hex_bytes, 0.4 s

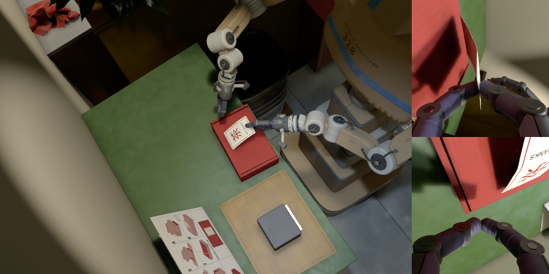R -166 1544 649, -25 88 -41, 18 -37 -91, 0, tips 0 -7 146, 0 7 146. L -59 1551 590, -96 26 10, -27 -95 -14, 0, tips 0 5 146, 0 -7 146. Base. Camera 2549, -13 93 33, 99 14 0

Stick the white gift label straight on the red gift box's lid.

800800800800800800FFF800800800800800800800800800800800800FFF80080D80D8007E680D800800800
